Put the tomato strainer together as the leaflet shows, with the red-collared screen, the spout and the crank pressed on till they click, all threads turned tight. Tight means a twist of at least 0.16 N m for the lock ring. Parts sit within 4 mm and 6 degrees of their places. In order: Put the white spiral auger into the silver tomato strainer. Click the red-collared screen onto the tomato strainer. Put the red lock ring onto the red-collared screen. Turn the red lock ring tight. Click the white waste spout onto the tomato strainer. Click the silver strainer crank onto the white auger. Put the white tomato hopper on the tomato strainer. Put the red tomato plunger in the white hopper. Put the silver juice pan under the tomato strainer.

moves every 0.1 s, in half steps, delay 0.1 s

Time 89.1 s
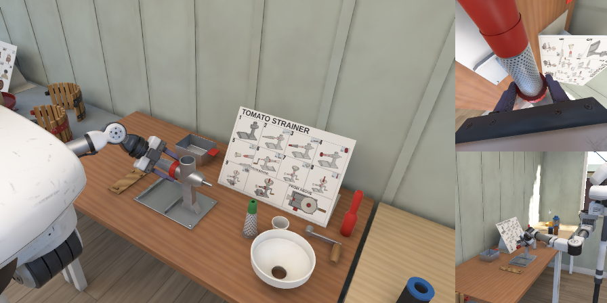C534 R467668464580559513539433564058e354642395

R503496503566500459510
R504496501551500470507
R504498501535500479500
R503498503519500488500
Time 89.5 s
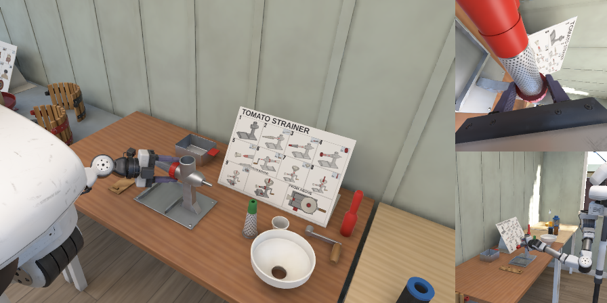C534 R467667464592523532515404524058e358672376

hold
R500500500
hold
hold
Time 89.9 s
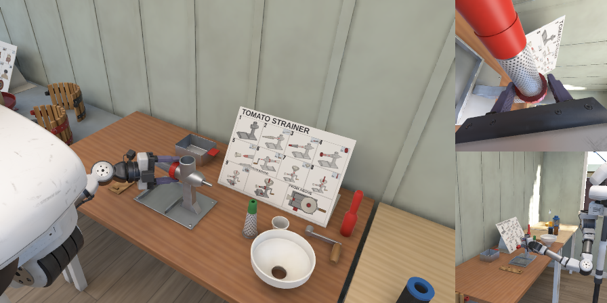C534 R468667465593515534510402516065e362677373

hold
R500502500481500510500
R498504498462500523500e456416552
R498504498441500537500e458382581
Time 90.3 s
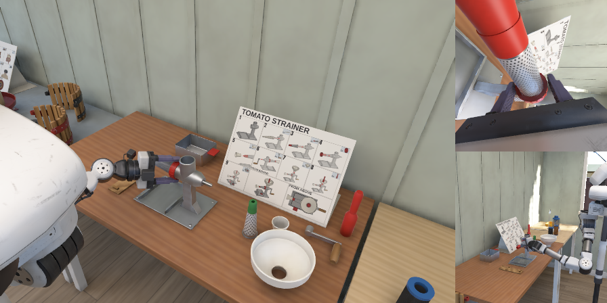C534 R468667465592523532515405526065e360674375

R497506497425500545500
R497506497420500550500
R497504495420500550500
R497502495424500547500
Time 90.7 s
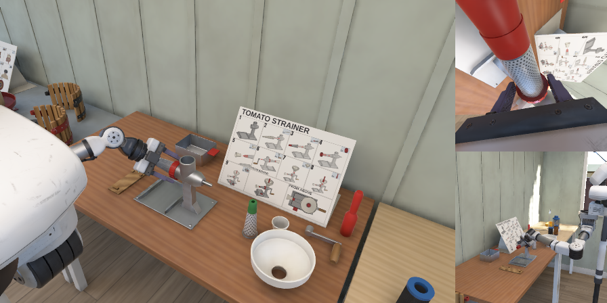C534 R467669464577564506543442569065e355644396

R497500495434500541460
R499498496453500531460
R500498498469500520460
R498500500486500509500
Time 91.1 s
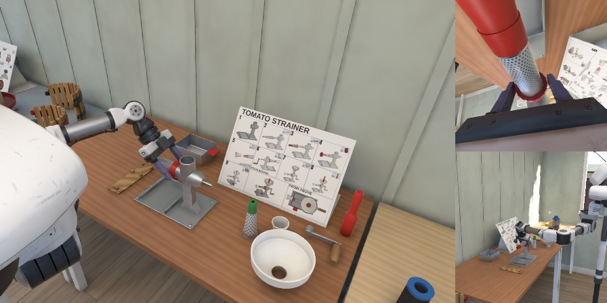C534 R467668463557578475552490585059e367625414

R500500502495500503490
R500500502498500500490
R500500502500500500490
hold
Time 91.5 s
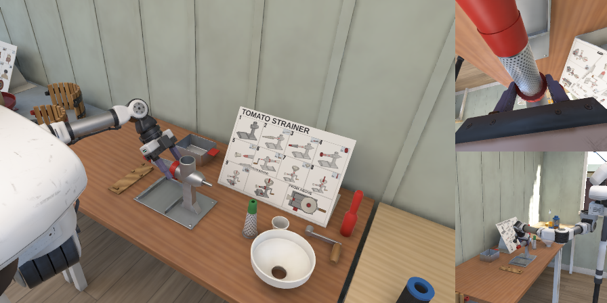C534 R467668463555579471552495585058e369624416

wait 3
R500502502512500492500
R502502502523500487500e471528473
R501502504528500483500
R500500500498500502500
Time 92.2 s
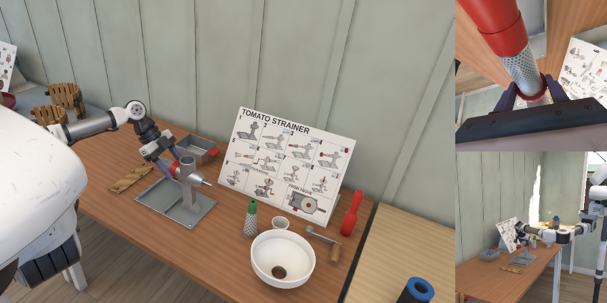C534 R467668463557578476552488585058e367626414

hold
hold
hold
hold
R500502500500500500518
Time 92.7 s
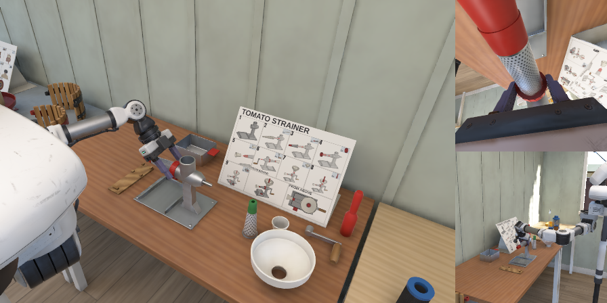C534 R467668463557578475552489585058e368626415

hold
hold
hold
hold
hold
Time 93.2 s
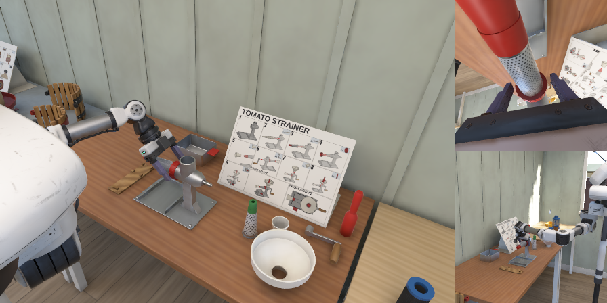C534 R467668463557578475552489585076e368626415

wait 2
R489484506
R475466511500500500503
R468448518
R471442522502506498500
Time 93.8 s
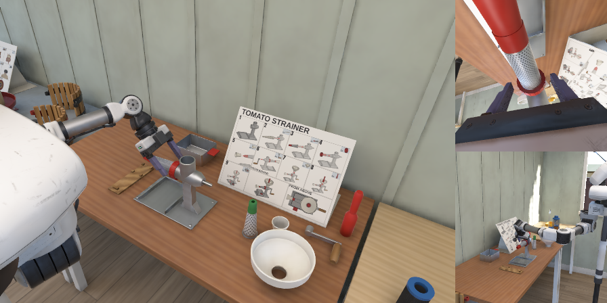C534 R463663465557578475552489585076e367624414

R489446524513526495500
R510456522524546491503
R522464521529556488500
R525468518529558488500
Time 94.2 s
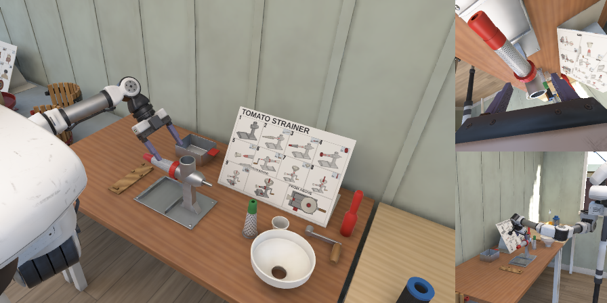C534 R462652470555579472569476568079e370619417

R530472514530558486500
R534476513528558485500
R539480510528558483500
R541484507526558483500
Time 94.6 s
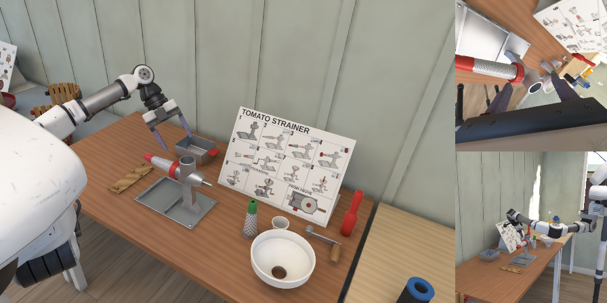C534 R469646473549580466587458525079e381618424

R544488503524558483500
R549490500525558481500
R553494499523558478500
R554498495523558480500
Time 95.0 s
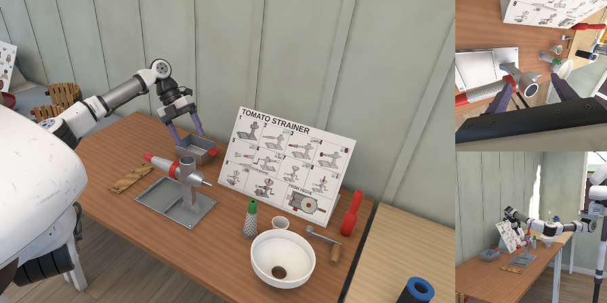C534 R479643473544581460580445477079e394618430

R557504492523558480500
R559506490521558478500
R562510487520558476500
R565514483518558475500
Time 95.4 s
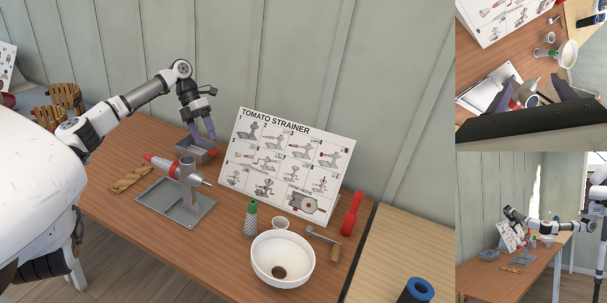C534 R490644472538581456556442441079e408619434

R566518479518558475500
R566520477516558475500
R569524476514558474500
R571530472514558472500
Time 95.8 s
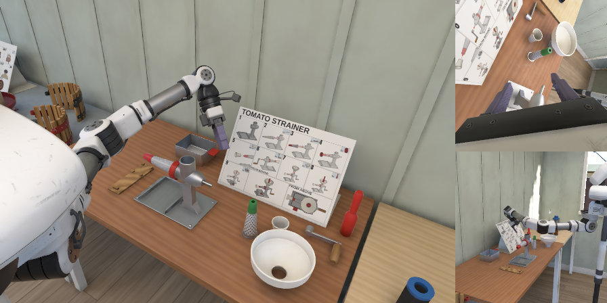C534 R507648467532580449507445417079e422621435

R572534468514558472500
R573534466512556472500
R573538464513556470500
R571542462511556470500
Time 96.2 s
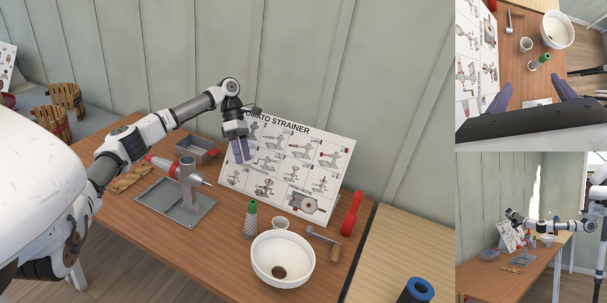C534 R523656460525579445460457420079e438624434

R570546460509556469500
R568548457509556469500
R565550455507554469500
R559552451507554469500
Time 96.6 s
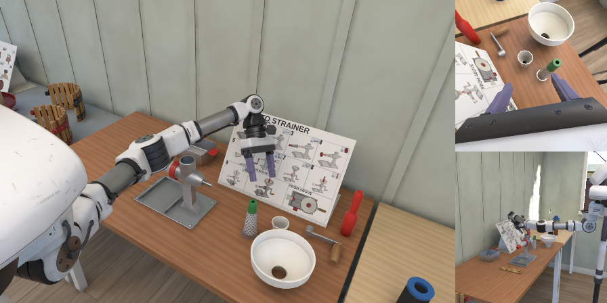C534 R538666450519578440421475444079e454628430

R548548455506550471500
R535540460503542474500
R520528472502530480500
R510518482501520486500
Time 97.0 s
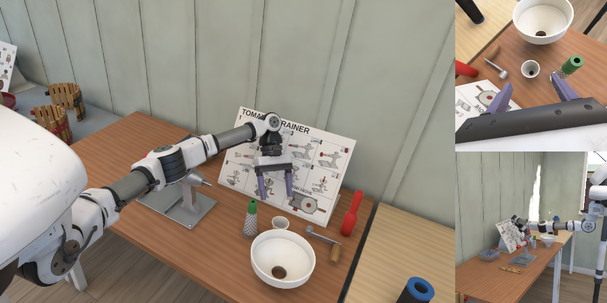C534 R547676441513577437403495474079e466632424

R504508493
R502502498500502498500
hold
hold
hold
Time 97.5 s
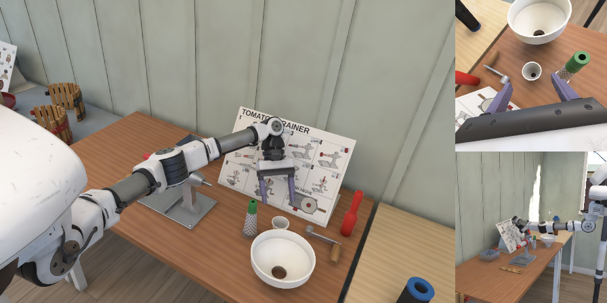C534 R548677439512576437402500480079e467633423

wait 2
R501518486
R504536470
R504546462500502500500
R506548460
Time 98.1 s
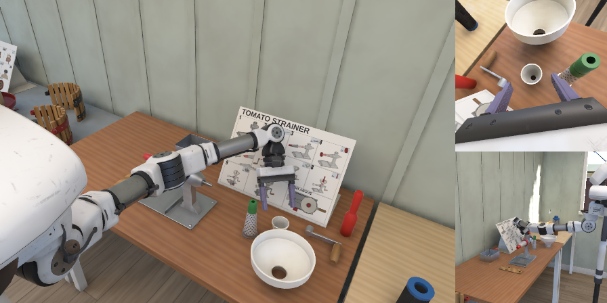C534 R549682435512576437402500481079e465637424

R506544462
R504536470
R504524480
R503514488
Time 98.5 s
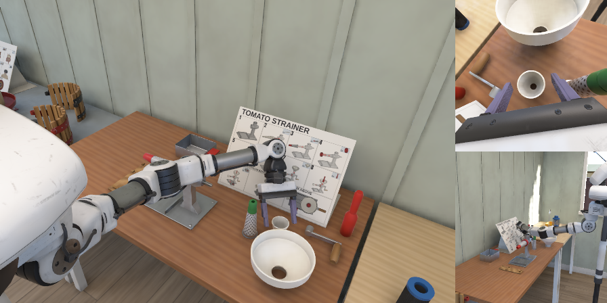C534 R550691428512577437402500481079e462643423

R501508494
hold
hold
R500500498500500500460
R500500500502500500460
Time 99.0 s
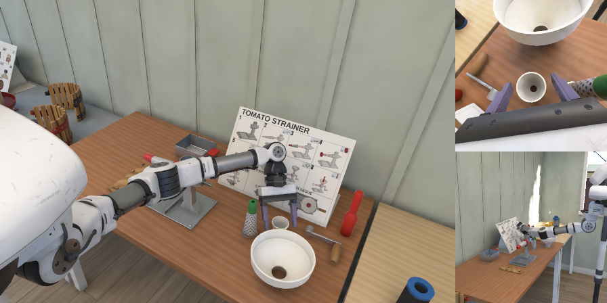C534 R550693427512576437402500481079e462645423

R500500500500500500460
R500498500500500500460
R500500500500500500460
R500500500500500500490
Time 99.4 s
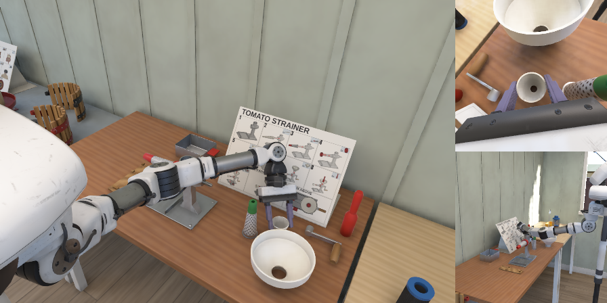C534 R550693427512577437402500481053e462645423

R500500500500500500490
R500500500500500500490
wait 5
R500480500
R500456500500496502500
R500424502500480510500
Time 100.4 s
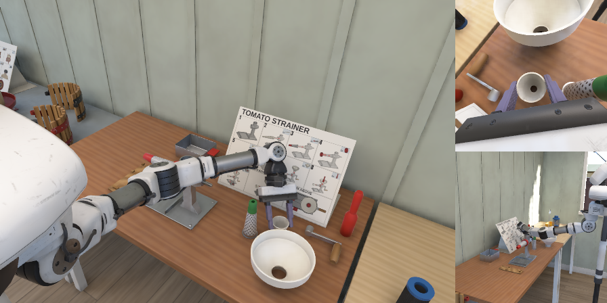C534 R550691427512577437402500481052e462644423

R497400505498464518500
R490394510495452522500
R483402513493446525500
R478410516491444525500
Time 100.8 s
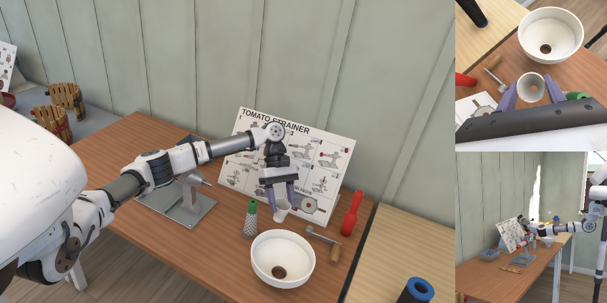C534 R550674427517578439408491463052e455637428

R472420518489444524500
R461428520487444524500
R454436523487444524500
R449444526485442523500
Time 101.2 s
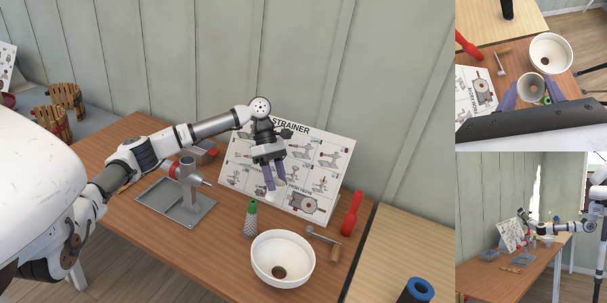C534 R543654432529578444439470427052e443630433

R443452529483442523500
R436458529481444521500
R430464530479444520500
R425468533477444520500
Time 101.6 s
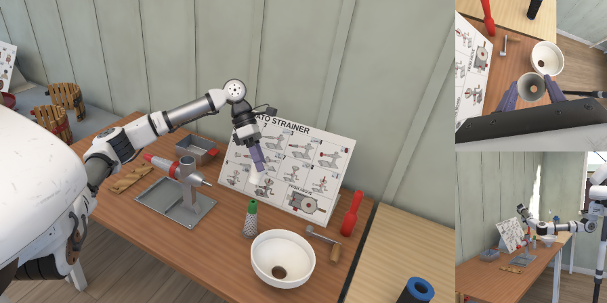C534 R532644437538577449476455414052e427626435

R421474534477446520500
R415480535476446517500
R411486534476446517500
R407490535474448515500
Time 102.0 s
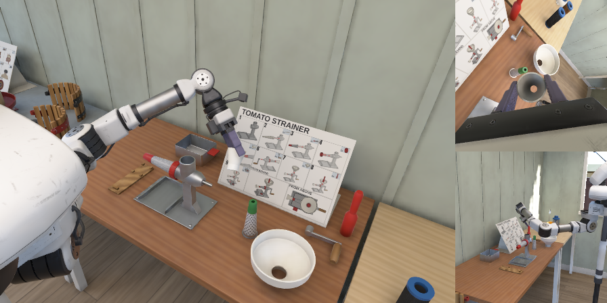C534 R513637445549575455524439425052e408624433

R404494537472450515500e416510472
R402500538471450512500
R400504538471450512500
R398510538471452512500
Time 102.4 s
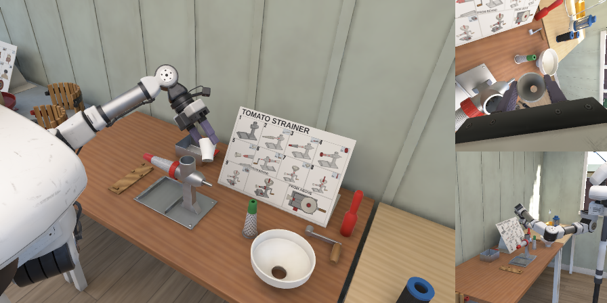C534 R492635453558572461556430455052e388626427

R396514537471454510500
R394518539470456508500
R394522539470456508500
R394526537468458507500
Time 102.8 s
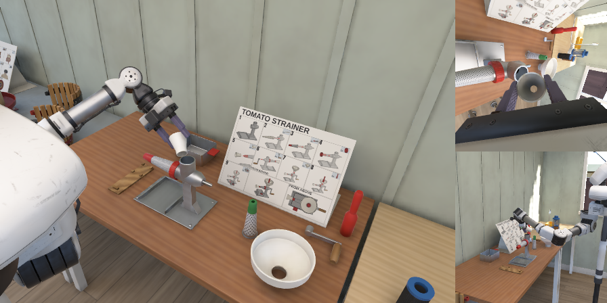C534 R469638462566568468570429494052e372628417

R394532537468458507500
R394536537468460505500
R394542535468460505500
R397548533467460503500
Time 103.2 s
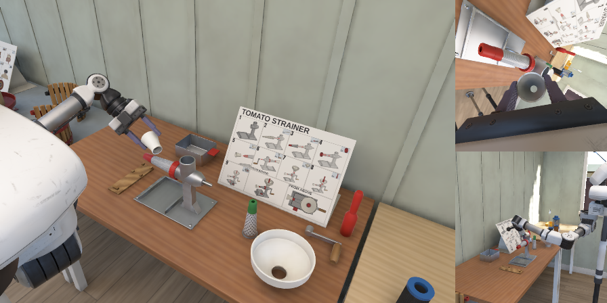C534 R448644469571565473570435529052e361631408

R402554530467462503500
R415556527471466502500
R430554520475472503500
R452544512481480502500
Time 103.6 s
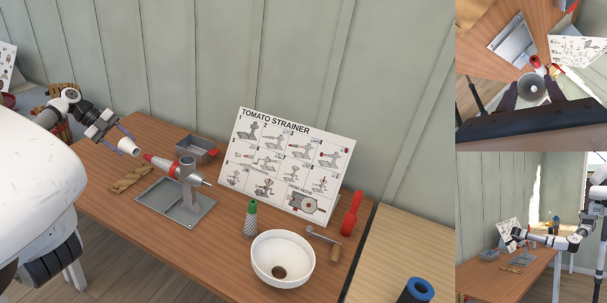C534 R426655476577560479557448563052e356634401

R472530508487486501500
R487516505494492501500
hold
hold
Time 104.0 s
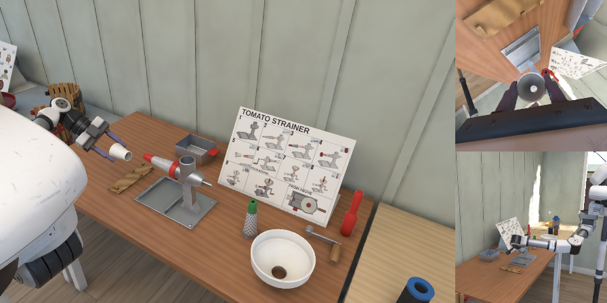C534 R417663479579558483547458577052e355637400

hold
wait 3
R512508519
R525518536
R534524544
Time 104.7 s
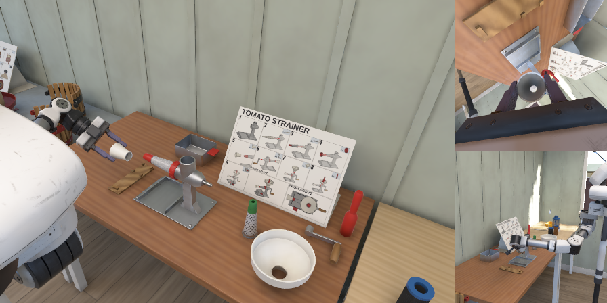C534 R417664481579558483547458577052e356637401

R536522542
R529516527
R520508512
R514502503
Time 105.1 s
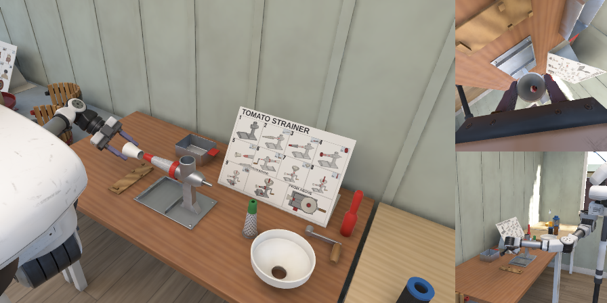C534 R424668488579558483548458577052e364637409

R509500498
hold
hold
R502500500
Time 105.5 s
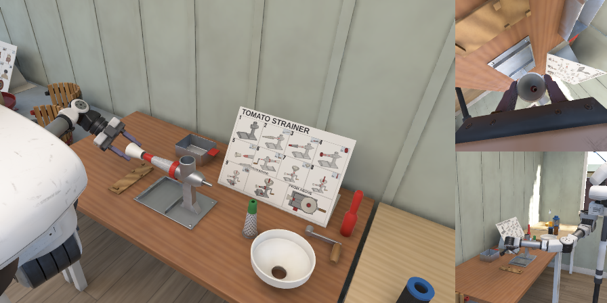C534 R427669489579559483547458577052e364637409

hold
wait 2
R500500498
R505500497
R507500495
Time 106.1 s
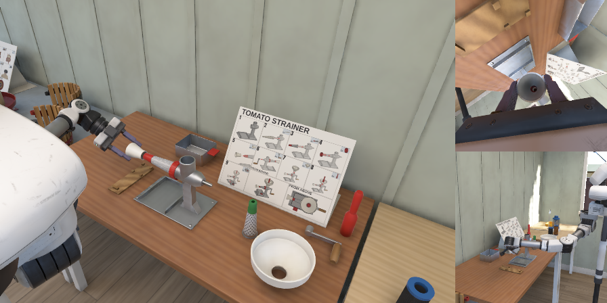C534 R427669489579558483547458577052e364637409

R509500494
R509500494
R507500495
R507500495
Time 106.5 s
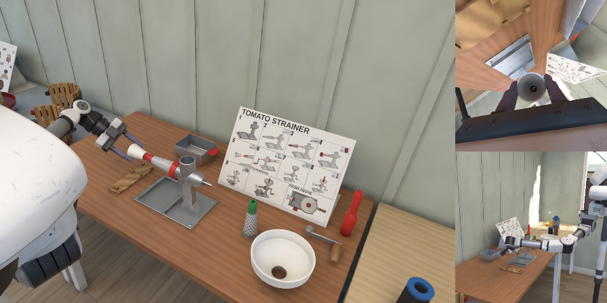C534 R429669488579559483548458577052e364638409

R507500495
R508498493
R509498494
R509500496
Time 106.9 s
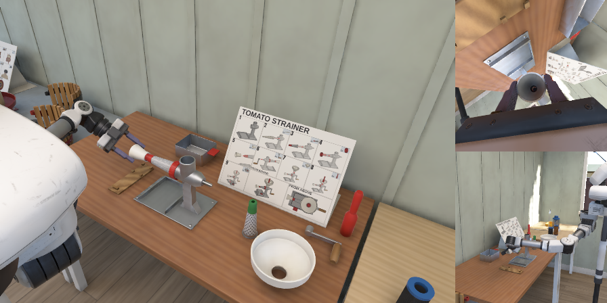C534 R430669487579558483547458577052e363638408

R509500496
R512500492
R514500491
R519500490
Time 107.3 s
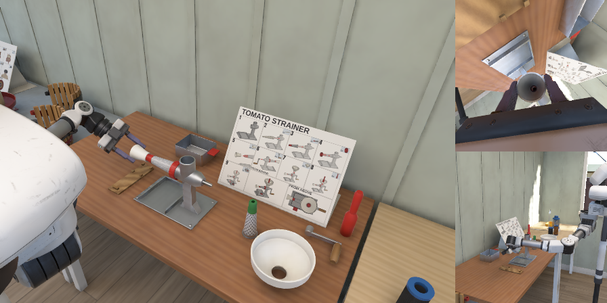C534 R431669486579559484547458578052e362638407

R500500500500500500500
R500500500
hold
hold
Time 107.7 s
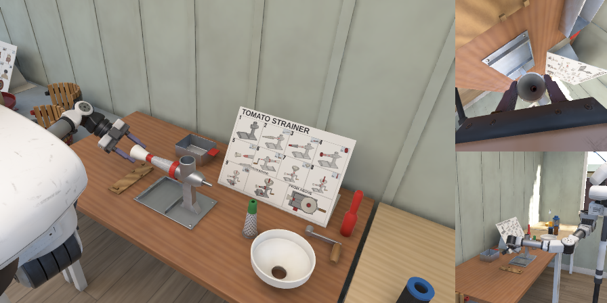C534 R431669486579559484547458578052e363638407

hold
R502500498500500500524
hold
hold
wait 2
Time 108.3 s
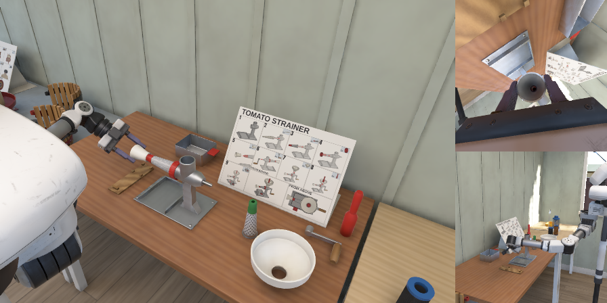C534 R431669486579559484547458578052e362638407

hold
hold
hold
hold
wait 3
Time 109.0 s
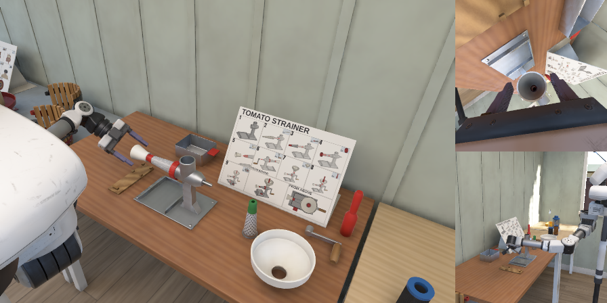C534 R431669486579559484547458578076e362639407

R498498500
hold
R498500502
hold
hold
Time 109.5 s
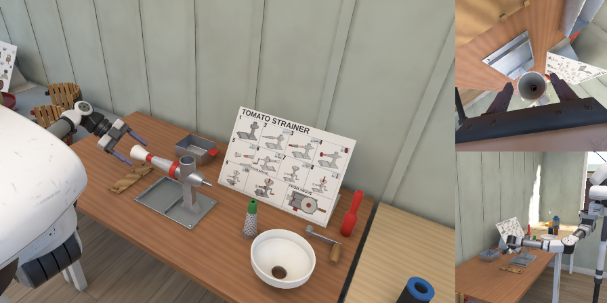C534 R431669486579559484547458578076e362638407

R498498500
R485488503
R470476506500500500472
R462464506
R462456504502502500500
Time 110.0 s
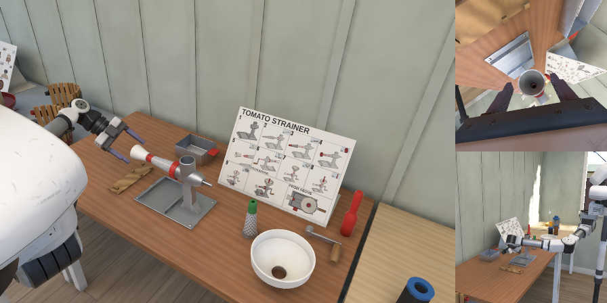C534 R428666487579559484547458578076e362637407

R484444497509504504500
R515436485517508508500
R551432474526516514500
R577436465533520517500
